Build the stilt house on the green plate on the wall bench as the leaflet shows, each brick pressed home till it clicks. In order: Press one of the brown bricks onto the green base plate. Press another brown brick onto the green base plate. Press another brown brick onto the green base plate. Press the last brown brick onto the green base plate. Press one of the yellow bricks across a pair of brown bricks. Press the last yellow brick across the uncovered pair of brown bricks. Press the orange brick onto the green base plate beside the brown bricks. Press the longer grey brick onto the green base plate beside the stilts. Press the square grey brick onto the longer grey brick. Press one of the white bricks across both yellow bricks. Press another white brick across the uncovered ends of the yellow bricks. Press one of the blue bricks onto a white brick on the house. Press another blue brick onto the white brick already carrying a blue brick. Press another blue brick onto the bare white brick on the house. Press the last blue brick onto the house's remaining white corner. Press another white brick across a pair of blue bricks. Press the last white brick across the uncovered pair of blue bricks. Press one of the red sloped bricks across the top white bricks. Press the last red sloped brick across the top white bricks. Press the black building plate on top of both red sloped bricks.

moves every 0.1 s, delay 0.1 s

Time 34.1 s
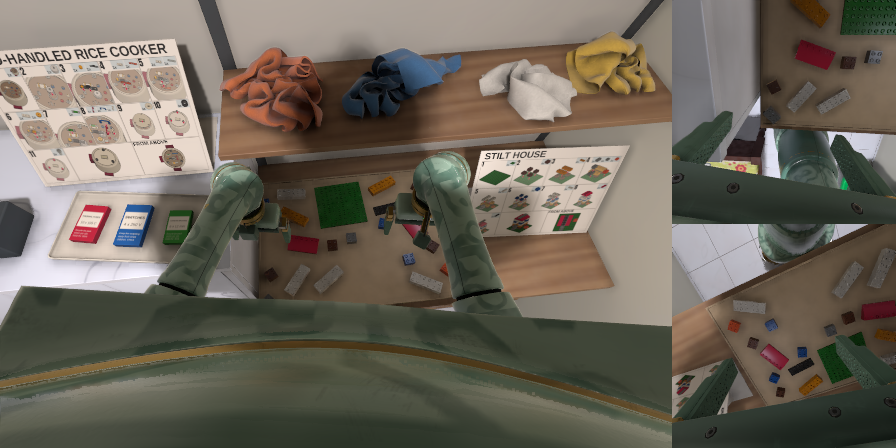C565 R544667325499600501400499506110e556610253 L458676324500600500600500494110e438611255 E504564

hold
L501499501
L505495506501501499500
L512488515504503497500e499498509
L519479524506505496500e496496516
L526471531507507494500e496494522
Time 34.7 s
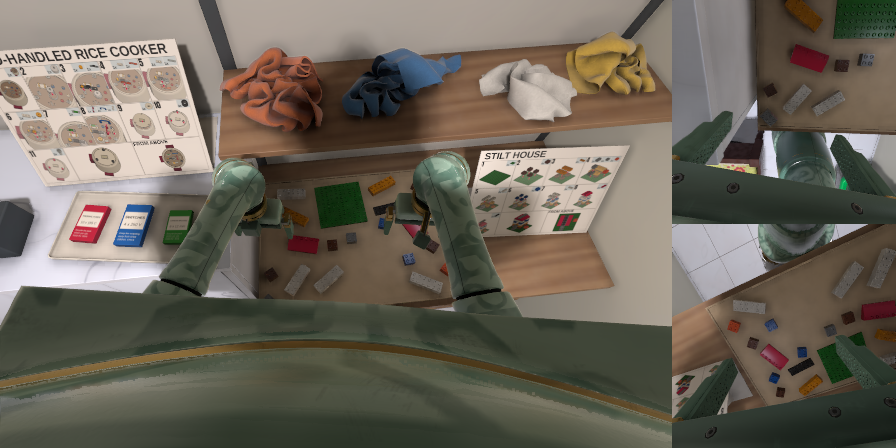C565 R544667326499600501400499506110e556610253 L461673328502600503600498492110e438611258 E504564

L534462536509509492500e497491528
L540453539510510492500e497487532
L545445538511513491500e496483537
L548439534512515491500e494480540
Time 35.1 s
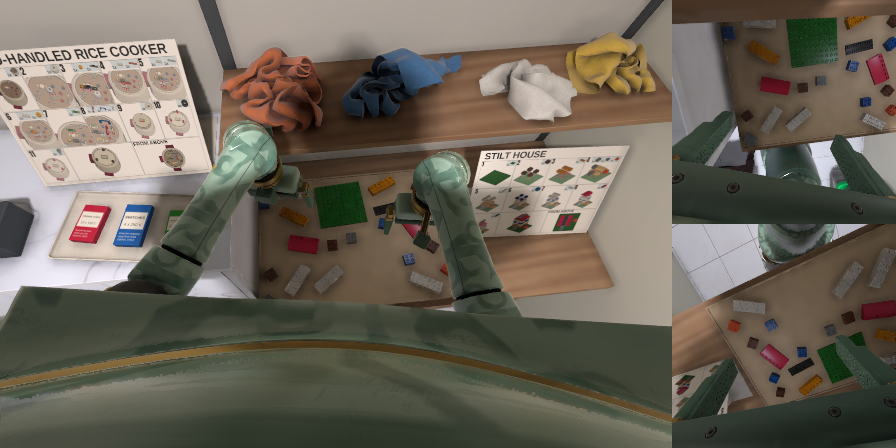C565 R544667326499600501400499506110e556610253 L478654345515597517596489476110e436605274 E504564

L549435527511517492500e493475542
L548433519510519493500e493469544
L546433511509520494500e492463544
L540436501508520497500e491458542
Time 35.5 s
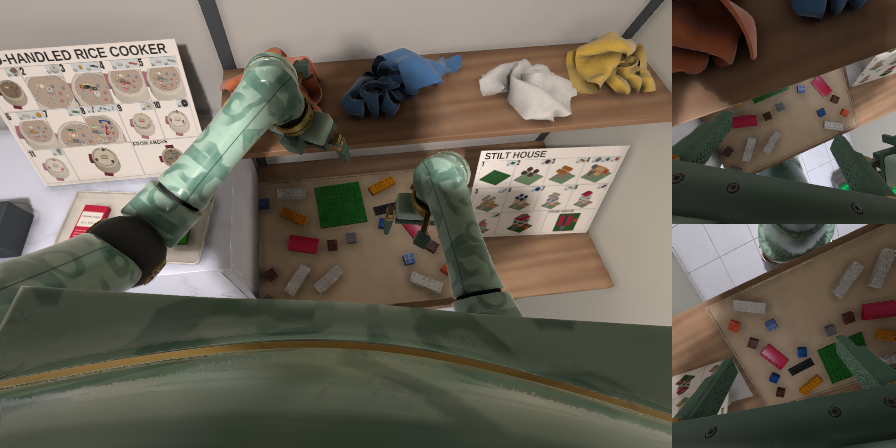C565 R544667326499600501400499506110e556610253 L499626356531591526585486449110e433591293 E504564

R500499499 L532442492506520499500e490454539
L524449486503520502500e490450535
L514457482502518505500e490446531
L504464480500515507500e488443526
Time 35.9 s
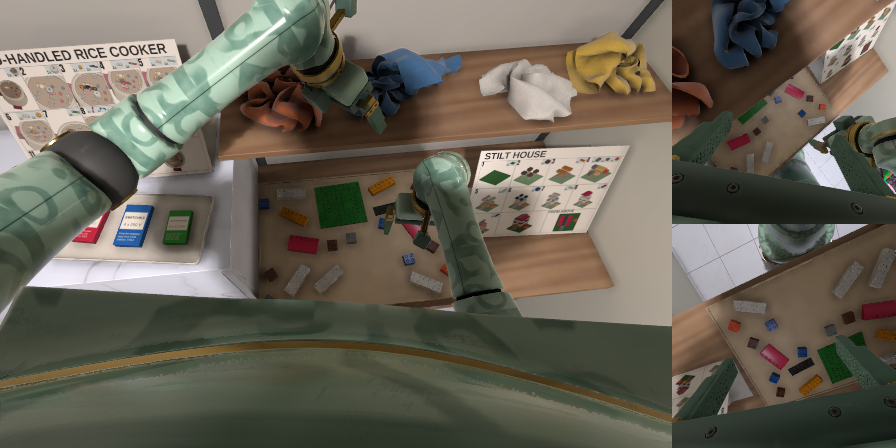C565 R544667325499600501400499506110e556610253 L511604353537590524569490428110e430576305 E504564

L495471479498513509500e488442521
L486476480497510510500e487442515
L478480482496506511500e486443509
L474482484495503511500e487444504
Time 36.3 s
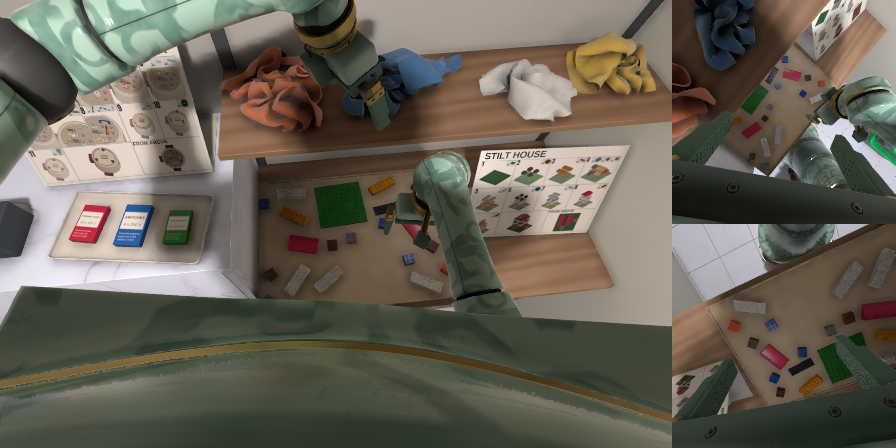C565 R544667325499600500400499506110e556610253 L508590343527595516553499415110e423545315 E504564

L471483485494501511500e488449499
L469484487494498511500e488454496
L469486488494496510500e491458494
L471486490494495508500e491462492
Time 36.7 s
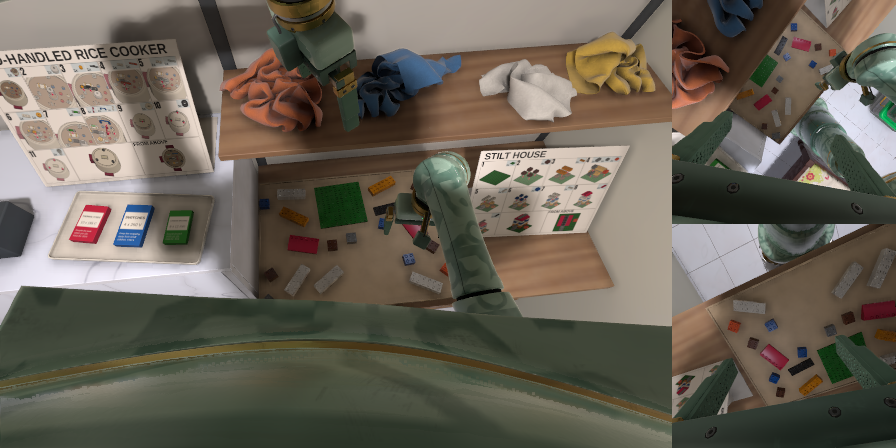C565 R544667325499600500400499506110e556610253 L495584337512599508554501416110e418525313 E504564

L475487491495495506500e491468491
L478489492496495505500e492474491
L483491493497496504500e496480493
L487493495497497503500e497484494
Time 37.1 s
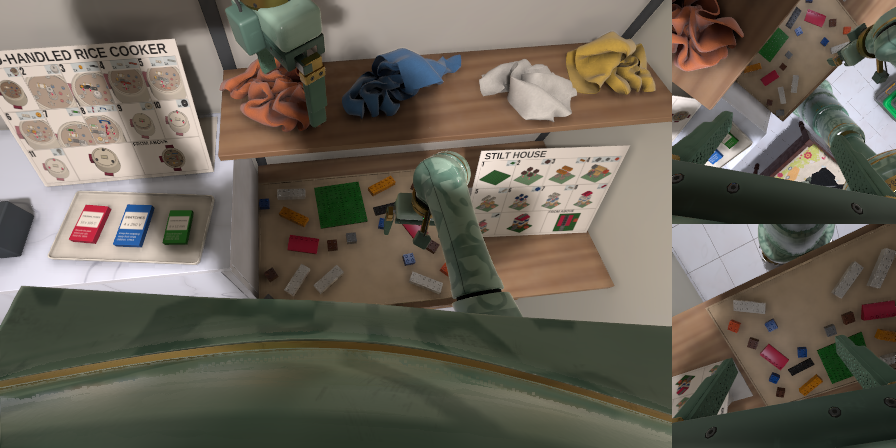C565 R544667325499600501400499506110e556610253 L484579334503600502560500420110e414513310 E504564

L492495497498498502500
hold
L499499499
hold
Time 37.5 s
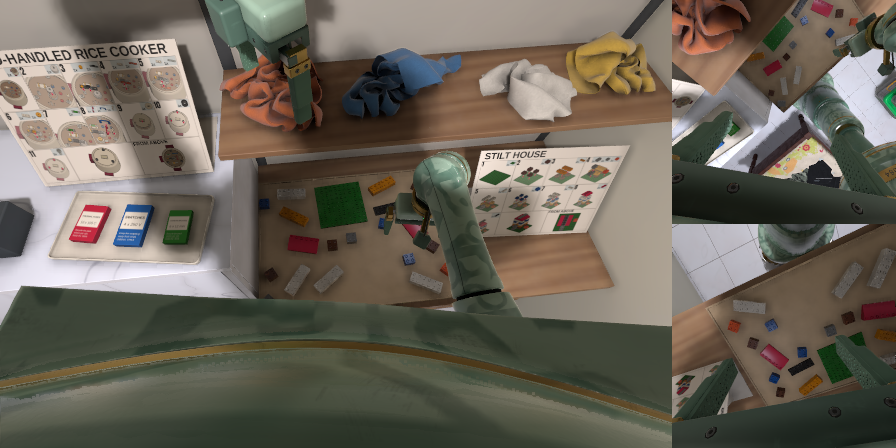C565 R544667325499600501400499506110e556610253 L481577333500600500562500422110e414510309 E504564

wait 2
R500499501
R498494507502498501500
R494485518505496501500e506497509
R491474530509493502500e511495517 L500500500
R486464538511490503500e515493523
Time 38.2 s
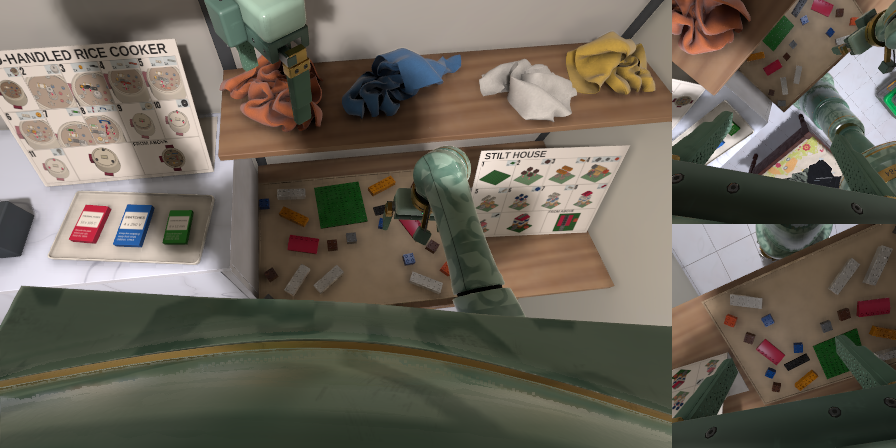C565 R542662331498600506400498501110e558609257 L481577333500600500562500422110e414511309 E504564

R482454543513487503500e519489529
R478444545515484503500e522484534
R475438542516481503500e525479538
R473435535515479502500e529474540
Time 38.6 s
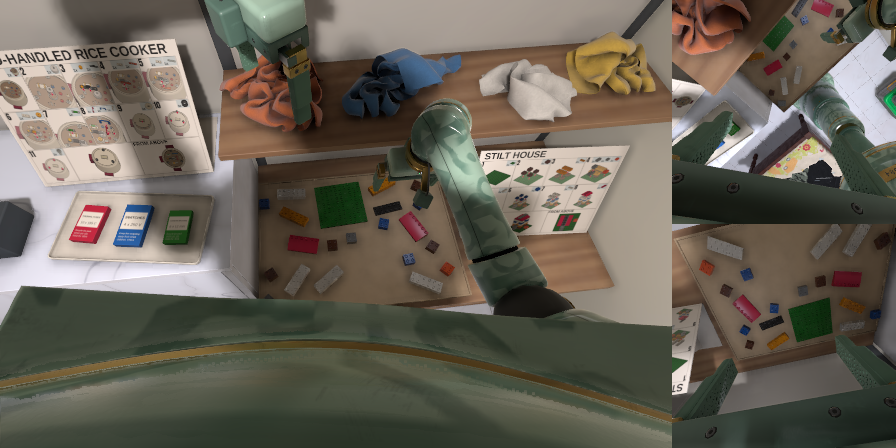C565 R535644347492597523402496483110e564604268 L481577333500600500562500422110e414511309 E504564

R474435525513477500500e532467541
R477439514511475498500e533460539
R483446504508475496500e535454536
R492454494504477494500e536449532
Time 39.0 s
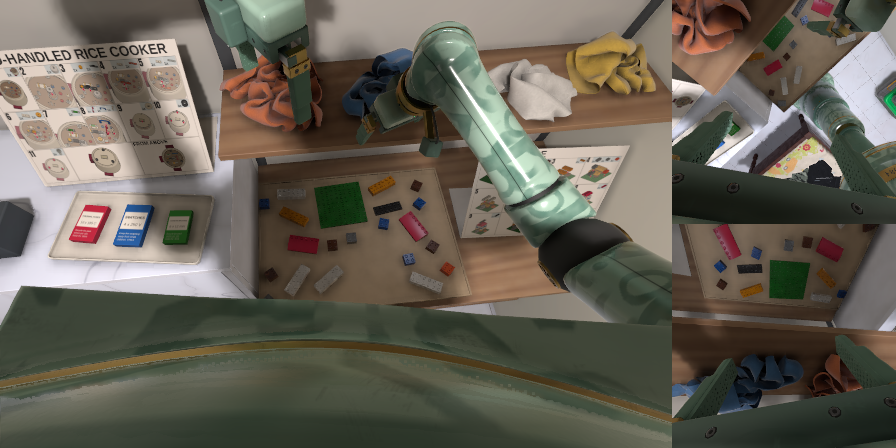C565 R523616359482591537413503450110e578591285 L481577333500600500562500422110e414511308 E504564

R503464486500479491500e536446526
R513473481497482490500e535444519
R523479477494486490500e534443512
R532484475491490490500e533445504
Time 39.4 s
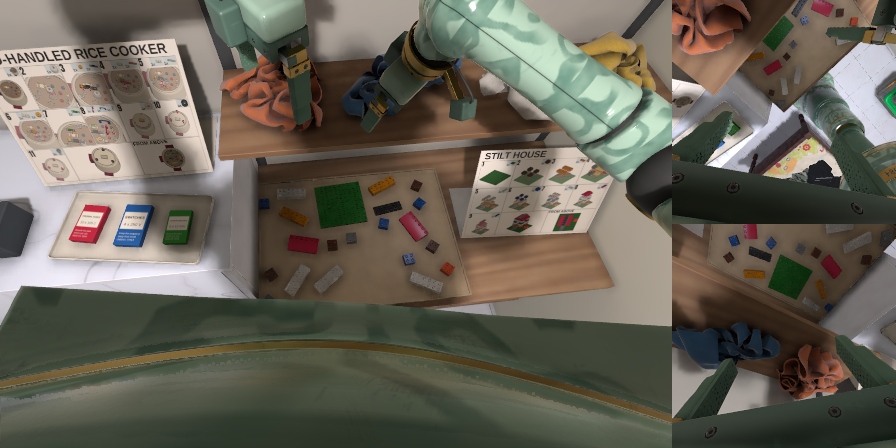C565 R525599353483593533436515424110e597561298 L481577333500600500562500422110e414510308 E504564

R537487473489494491500e531446498
R539489472488497492500e528451493
R538490472488500493500e524456490
R535491473489502495500e520464488
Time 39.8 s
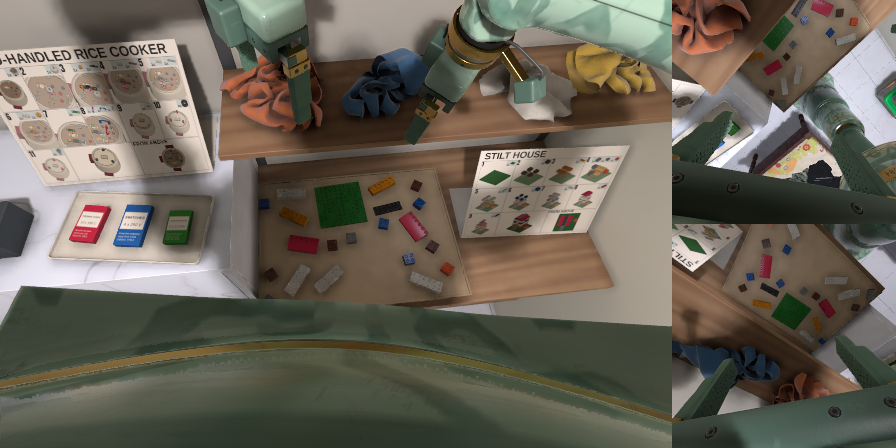C565 R539594343493598520444512418110e606545296 L481577333500600500562500422110e413511309 E504564

R530491474490503496500e517471488
R525492478491503497500e515475487
R519494482492503499500e511481489
R513495487494503500500e507486492
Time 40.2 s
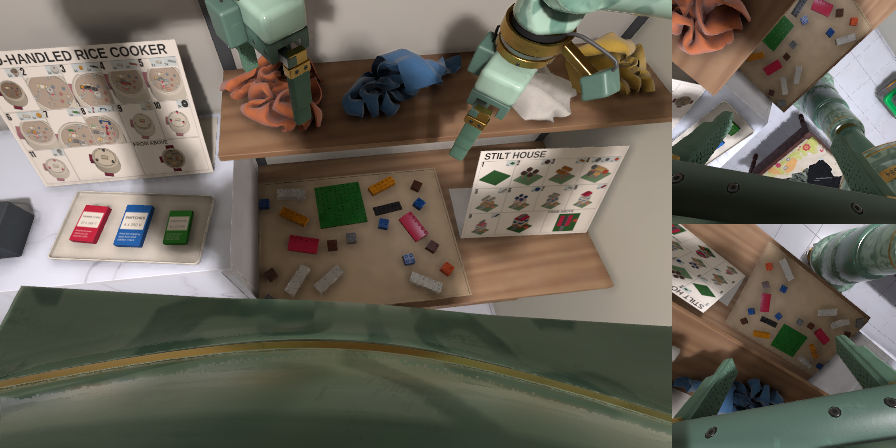C565 R554591332500600504441503419110e616530290 L481577333500600500562500422110e413511309 E504564

R507497492
R502499497499501499500
R500500499
hold
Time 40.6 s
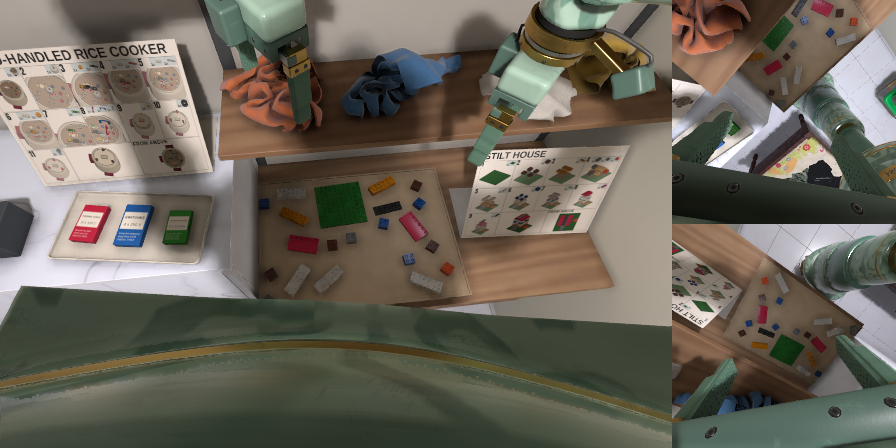C565 R556590329500600500439500420110e617528288 L481577333500600500562500422110e413511309 E504564

hold
hold
R500501499 L500501499
R500504499e500505500 L500504499e501503500
R500507499e500508500 L500507500e501507500
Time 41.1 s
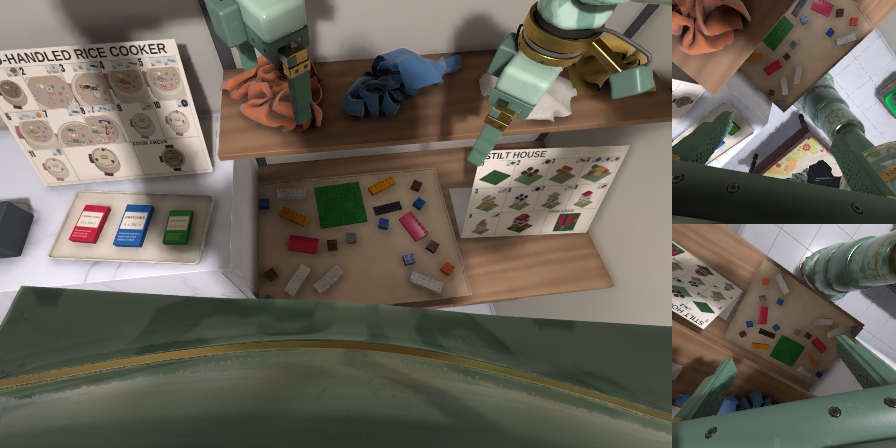C565 R556590329500600500439500421110e616528288 L481577333500600500562500422110e413511309 E504564

R500510500e500511500 L500510500e501511500
R500513500e500514500 L500513500e501514500
R500517500e500517500 L500517499e501517500
R500519499e500520500 L500519499e500520501
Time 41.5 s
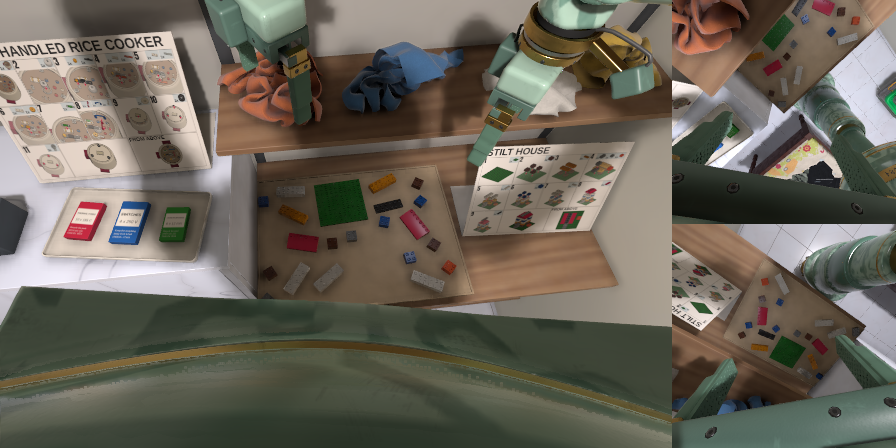C565 R556590329500600500439500421110e617528288 L481577333500600500562500422110e414510308 E504564

R499522499e500521501 L500522499e500521501
R499525500e500523501 L500525499e501523501
R500525500e500524500 L500525500e501524501
R500524500e500523500 L500523500e500523501
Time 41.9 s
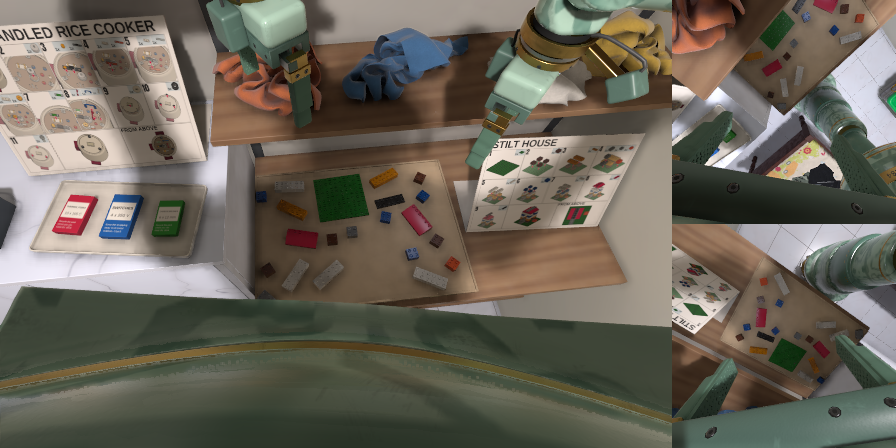C565 R556591328500600500439500421110e617530289 L481579333500600500562500422110e414512309 E504564

R500520499e500520500 L500519499e500520500
R500519499e500520500 L500520499e500520500
R500520499e501521500 L499521499e500521501
R500517499e500518500 L499517499e500518501
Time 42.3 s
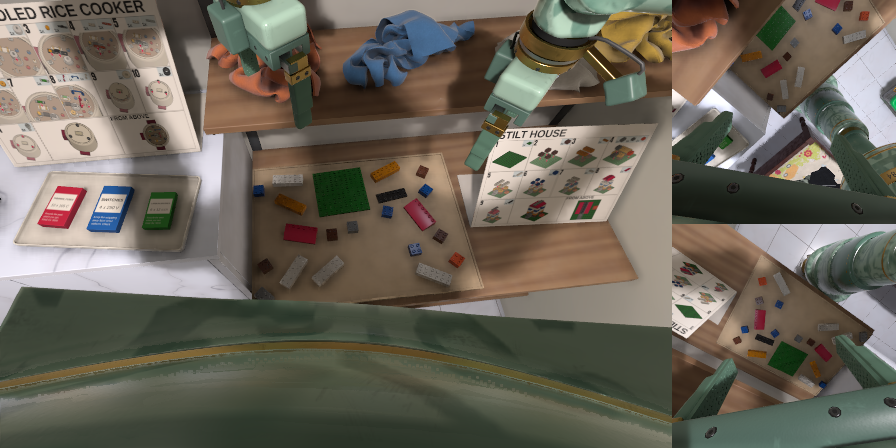C565 R556592328500600500439500421110e617530289 L481579332500600500562500422110e414512309 E504564

R500514500e500515500 L500514500e501515500
R500517500e500517500 L500517500e501518500
R500521500e500521500 L500521499e501521501
R500521499e500521500 L500521499e501521501
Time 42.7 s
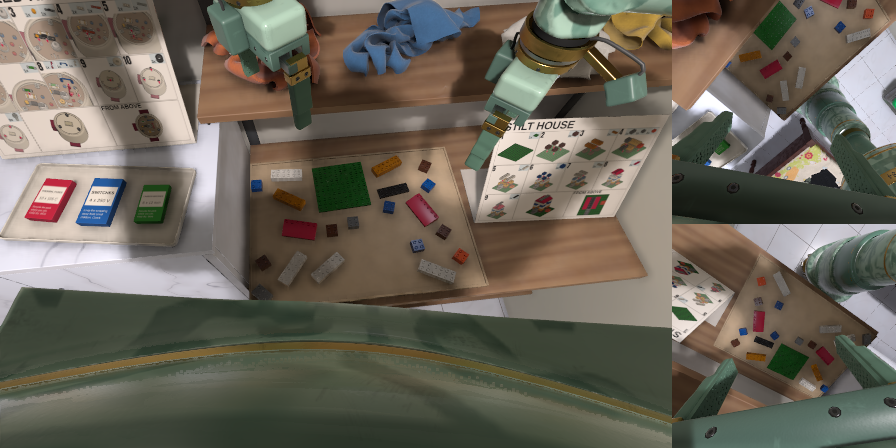C565 R556591328500600500439500421110e617529288 L481579332500600500562500422110e414511309 E504564

R500519499e500520500 L500519500e501520501
R500518500e500519500 L500518499e501519501
R500519500e500519501 L500518499500499500500e500519501
R500517499e500518501 L500517500e500518501
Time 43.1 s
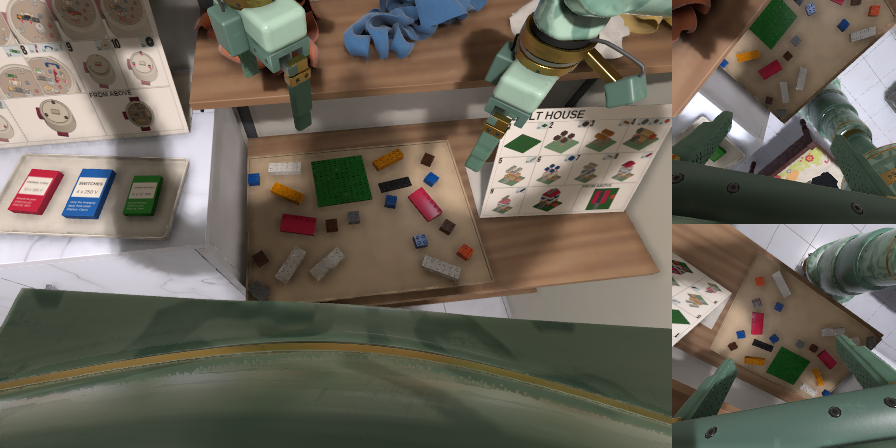C565 R556592328500600500439500421110e617529288 L481579332500600500562500422110e413511309 E504564

R500516499e500517500 L500516500e500517501
R500517500e500517501 L500517499e500517501
R500517500e500517501 L500517499e500517501
R500516499e500516501 L500516500e500516501
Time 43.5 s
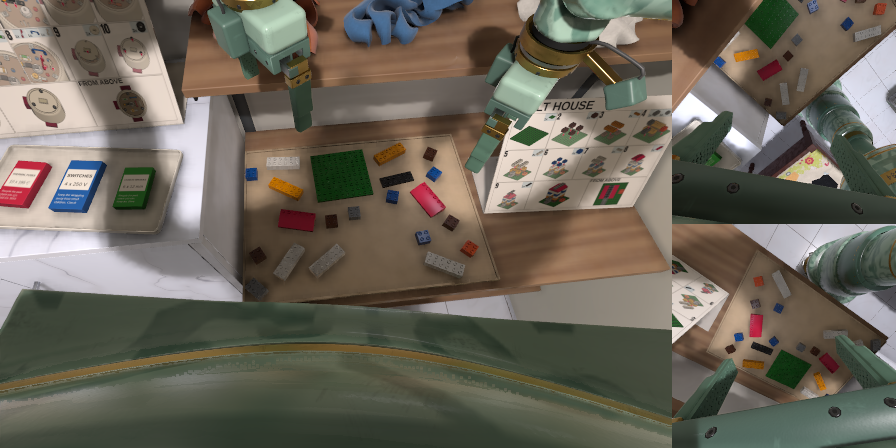C565 R556592327500600500439500421110e617529288 L481579332500600500563500422110e413512309 E504564

R500515499e500515501 L500515500e500515501
R500513499e500514501 L500514499e500514500
R500517499e500518501 L499517499e500518501
R500518500e500519501 L499518500e500519501
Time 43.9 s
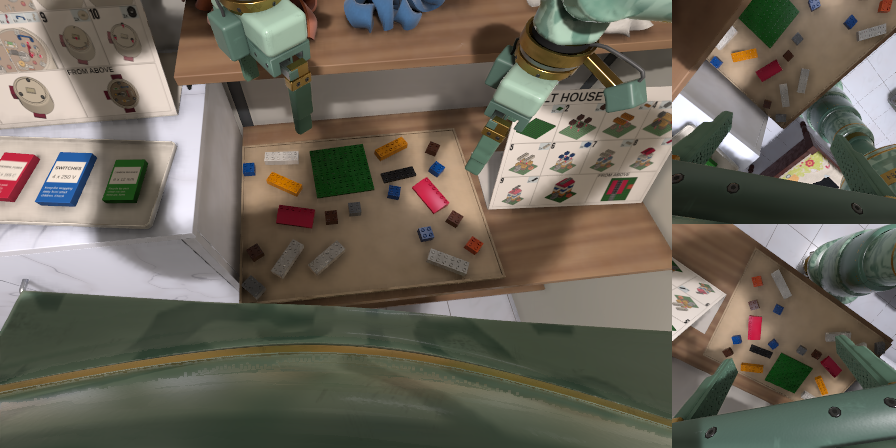C565 R556592327500600500439500421110e617529288 L481579331500600500563500422110e413511308 E504564

R500519500e500520502 L500519500e500520502
R500518500e500519501 L500518500e500518502
R500516500e500516501 L500516499e500516501
R499519499e501519502 L500520499e500519502
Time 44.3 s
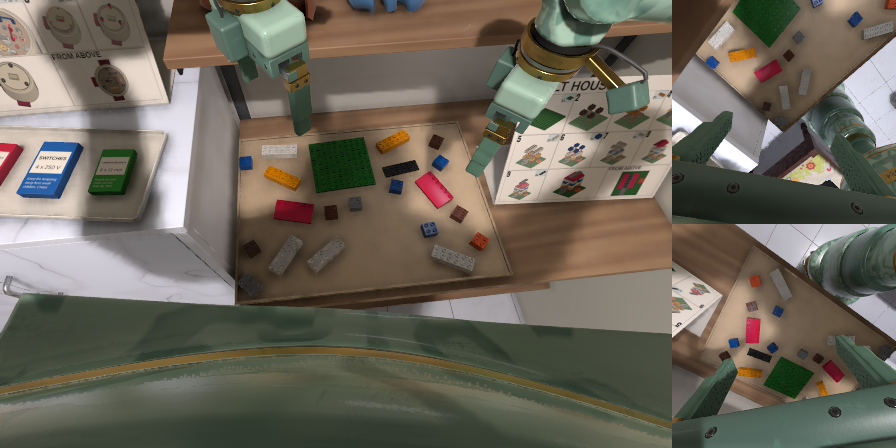C565 R556592326500600500439500421110e617529287 L481579330500600500563500422110e413512308 E504564

R500519499499500500500e501520502 L500519499e500519502
R500519500e501520502 L500518500e500519502
R500519500e501520502 L500519500e500520502
R500521500e502522502 L500521500e500522503
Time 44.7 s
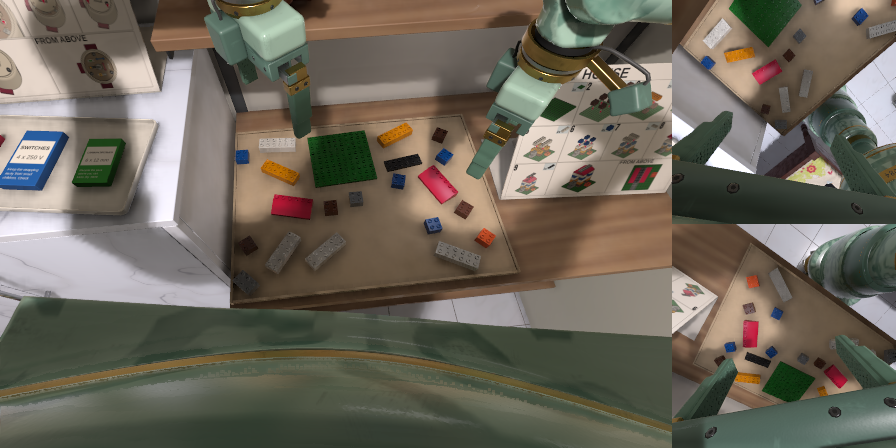C565 R556592324500600499439500421110e617530287 L481579329500600500563500422110e413512308 E504564

R500522499e502522502 L500522499e500522503
R500522499e502522502 L500522499e500521503
R500522500e502522502 L499522500e500522503
R500521500e502522502 L499521500e499521503
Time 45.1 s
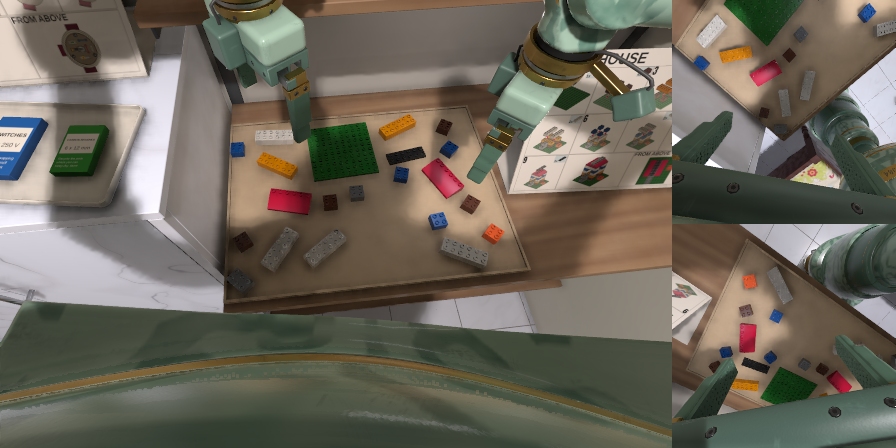C565 R556592322500600499439500421110e618530286 L481579327500600500563500422110e412512307 E504564

R500520499e502521502 L500520500e500521504
R499517499e502519502 L500518499e500518503
R499518500e502519503 L500518499e500518503
R500518500e502520503 L500517499e500519503
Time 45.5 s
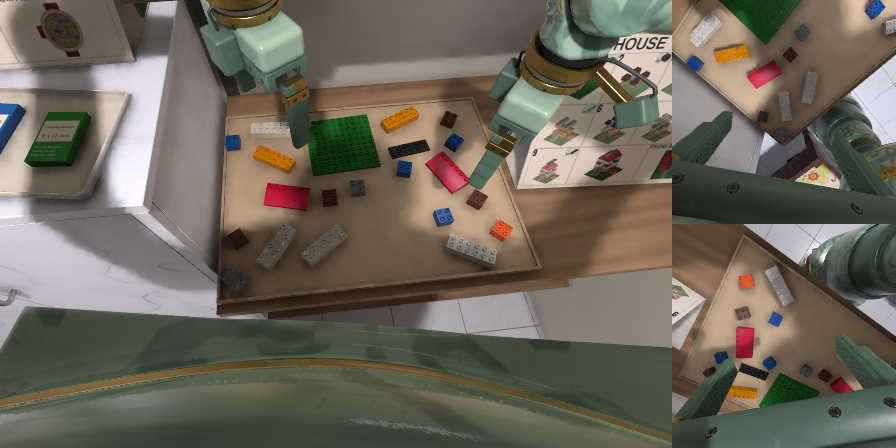C565 R556591320500600500439500421110e619530285 L481579324500600500563500422110e412511306 E504564

R500516500e503519502 L500515500e499518503
R500512499e502514502 L500512500e500514503
R500509499e501510501 L500509499e500510502
R500506499501500500500e501506501 L500506499e500506501
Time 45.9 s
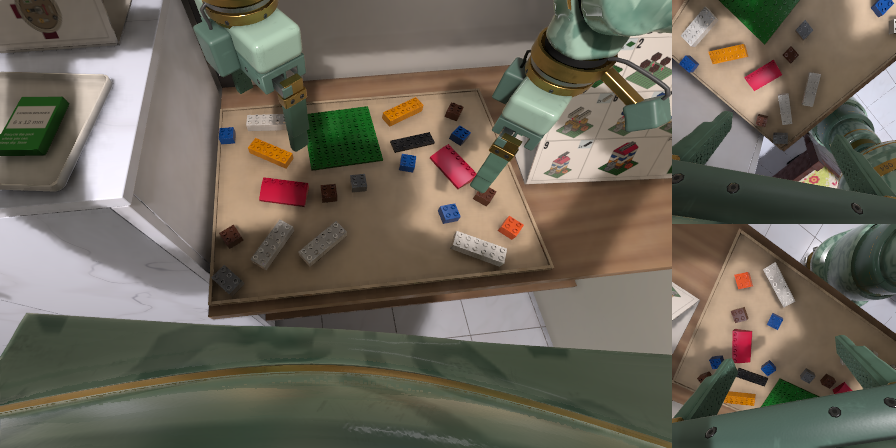C565 R556590318500600499439500421110e619528283 L481577322500600500563500422110e411509305 E504564

L500503499
hold
hold
hold
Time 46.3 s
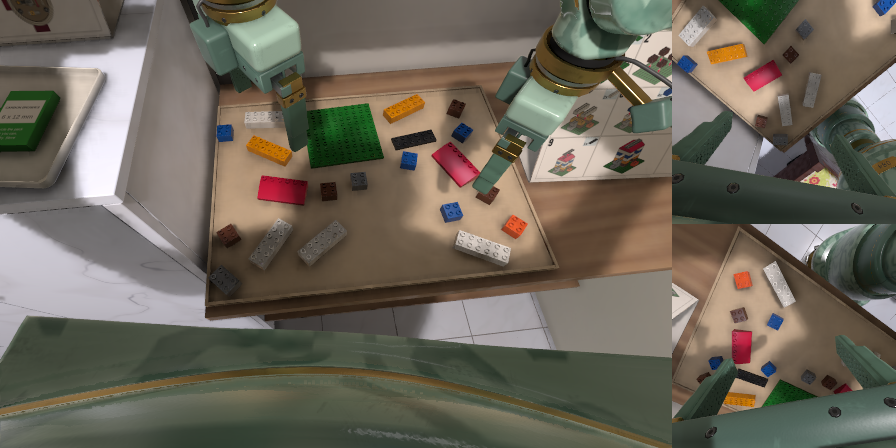C565 R556588317500600500439500421110e619527282 L481576321500600500563500422110e411508304 E504564

hold
hold
R500502500 L500503500
R500508500e500508502 L500508500e500507502
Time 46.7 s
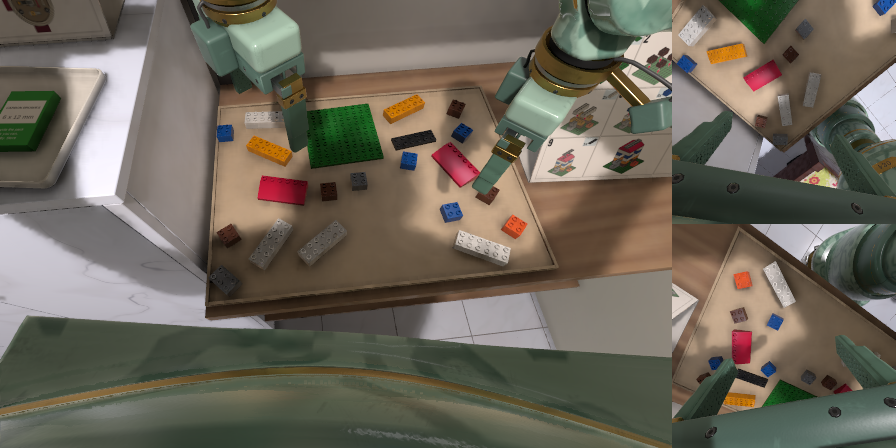C565 R556589317500600500439500421110e619527283 L481576321500600500563500422110e411508304 E504564

R500515499499500500500e501515503 L500514500e500513503
R500520500e502521504 L500520500e500519505
R500524501e502523504 L500524500499500500500e500522506
R500525500e502523504 L500525500e500522506
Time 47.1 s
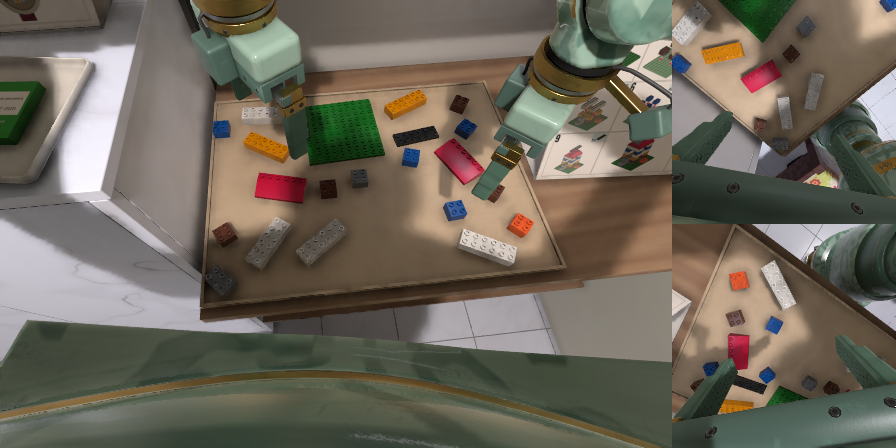C565 R556590315500600499439500421110e620527282 L481578319500600500563500422110e411507303 E504564

R500524499e502523504 L500524500e500521506
R499520500e502520504 L500520500e500519505
R499517500e502518504 L500517500e499517505
R500516499e502517504 L499517499e499516505
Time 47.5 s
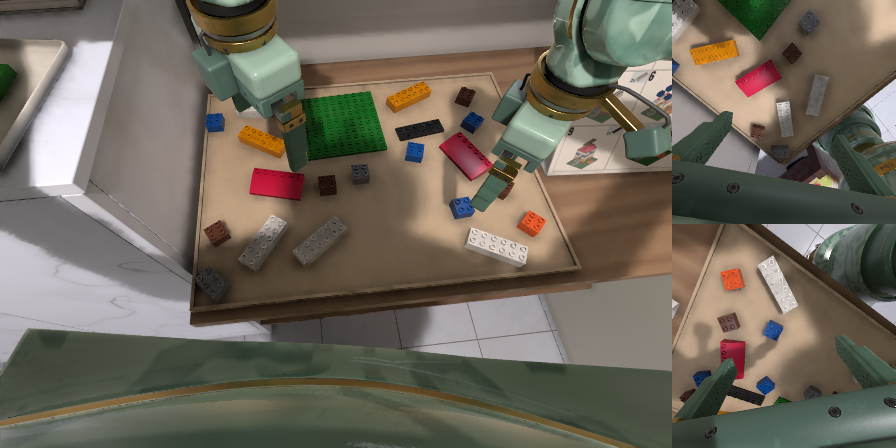C565 R555592312500600499439500421110e620528280 L481579316500600499563499422110e411508303 E504564

R500518499e502519504 L500518499e500517505
R500518500e502519504 L500518500e500518506
R500516500e502517504 L500515500e500515505
R500516499e502517504 L500516499e500515505
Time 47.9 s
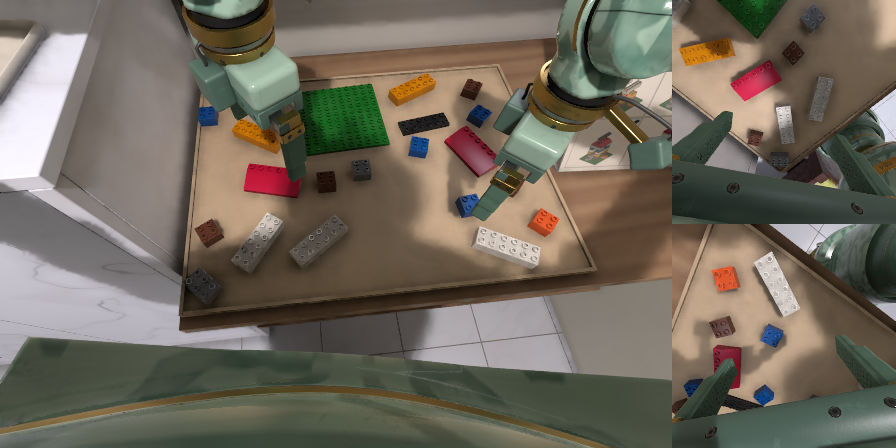C565 R555592309500600499439500421110e621529279 L480579313500600499563499422110e410509302 E504564

R500516499e502517504 L500517499e500516505
R500514500e502516504 L500515500e500515505
R500514500e502516505 L500514500e500515505
R500518499e502520506 L500518499e500517506
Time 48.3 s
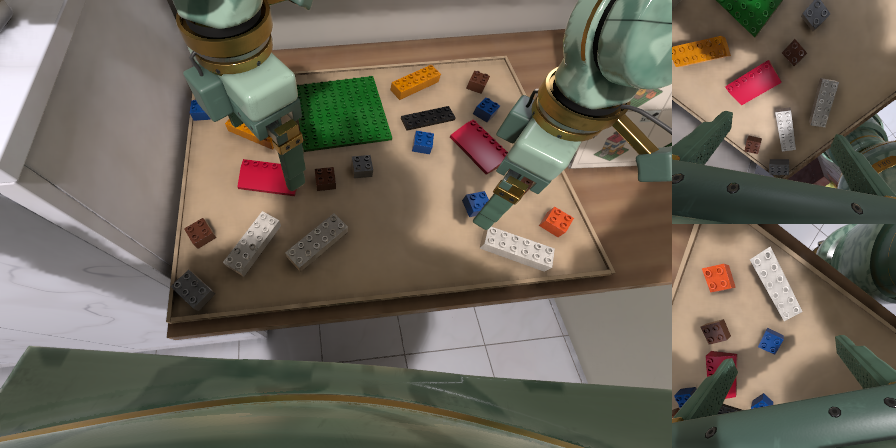C565 R555591305500600499439500421110e621528277 L480579310500600499563499422110e410507300 E504564

R500519499e503521506 L500519499e500518506
R500515499e503518505 L500514499e499515505
R500507499e502510503 L499507498501500500500e500508503
Le500501500
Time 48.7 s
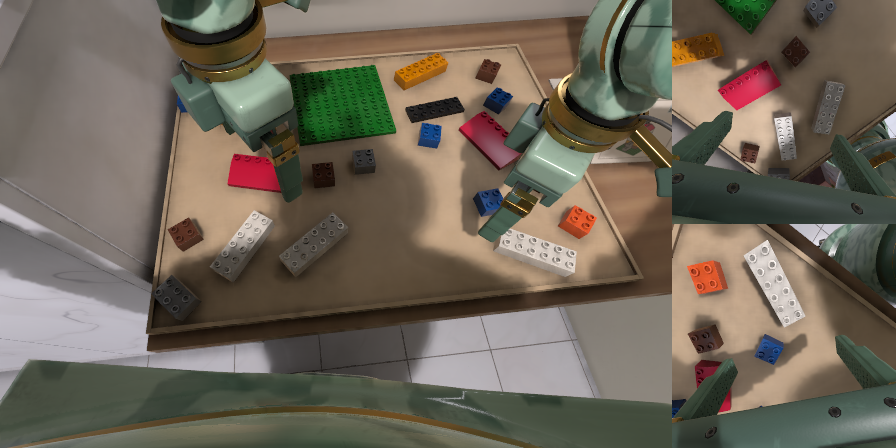C565 R555588300500600499439500421110e622527275 L480576304500600500563500422110e409505298 E504564

R499500499501500500500
hold
R500501500
hold
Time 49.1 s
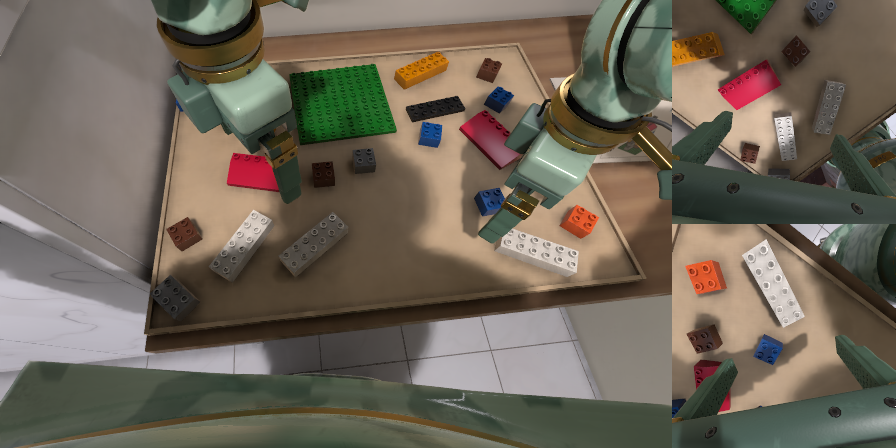C565 R555589300500600500439500420110e622528275 L480576304500600500563500422110e409505298 E504564

R502500500
R506502504
R514505510499500500460
R525507519
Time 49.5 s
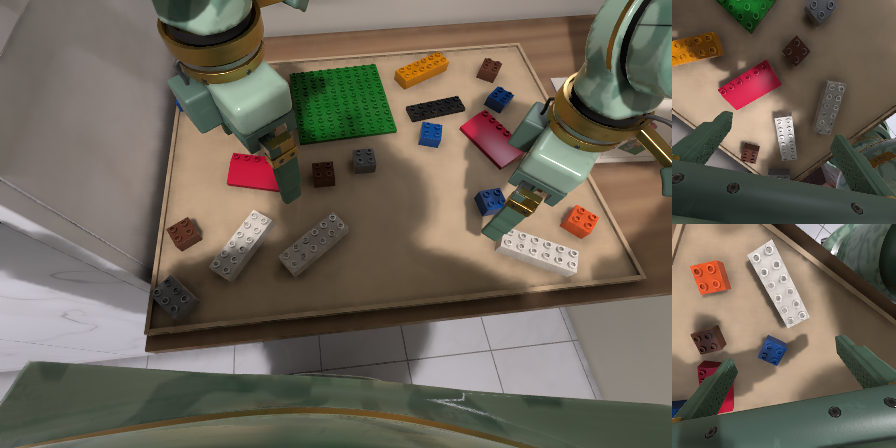C565 R557589302500600500439500421110e623528274 L480576304500600500563500422110e409505298 E504564

R533508526500500500460
R537508528500500500464
R534507526
R524506519
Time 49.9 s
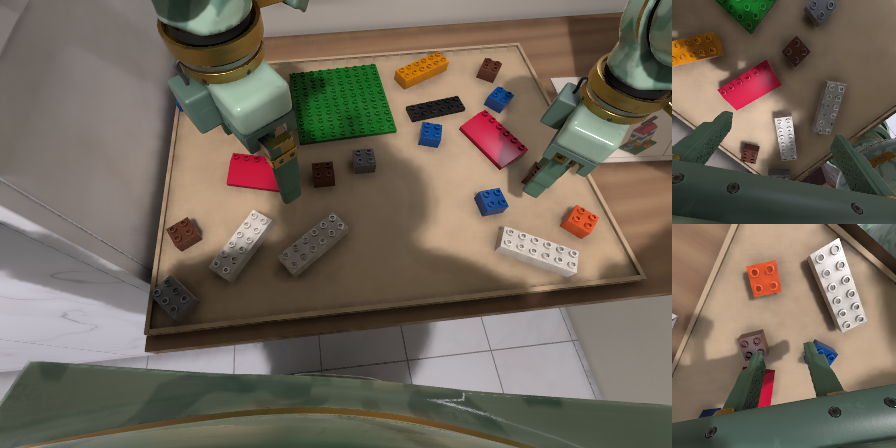C565 R572593314500600499439499421044e628532268 L480576304500600500563500422110e409505298 E504564

R514505511
R507502504
R502500501
hold
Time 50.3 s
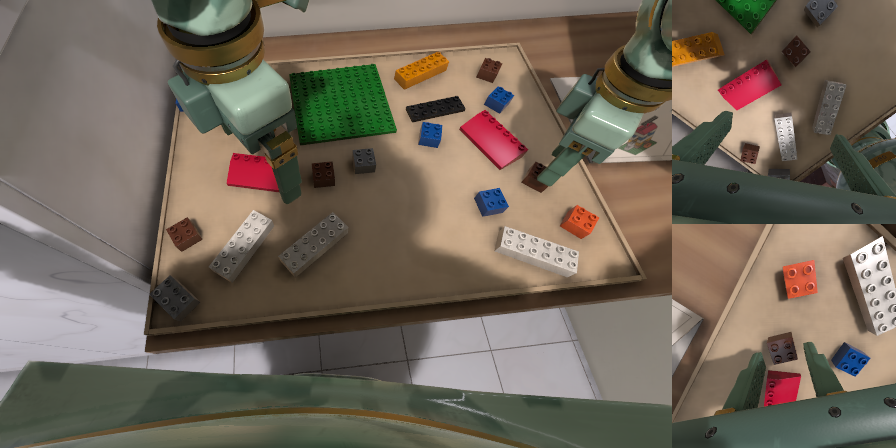C565 R576594318500600499439499420044e628533267 L480576304500600500563500422110e409505298 E504564

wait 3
R499499499
hold
hold
R500505501501499500500
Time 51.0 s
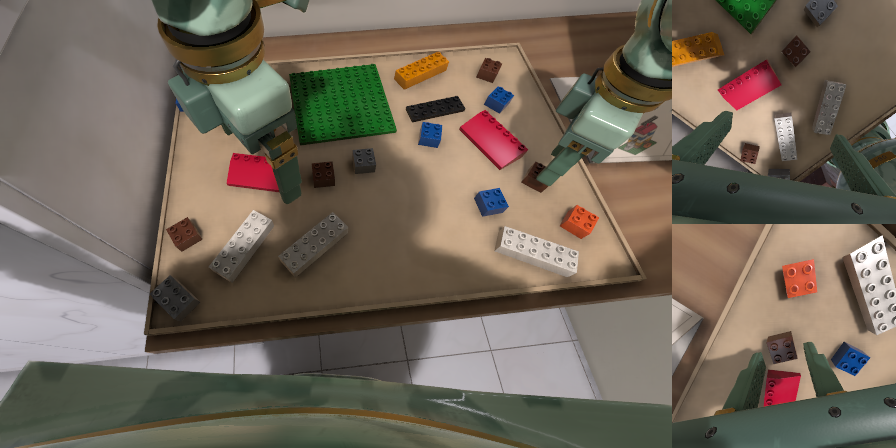C565 R576594317500600499439499421044e628533267 L480576304500600500563500422110e409505298 E504564

R499511502
R499514501
R500515501
R500511500
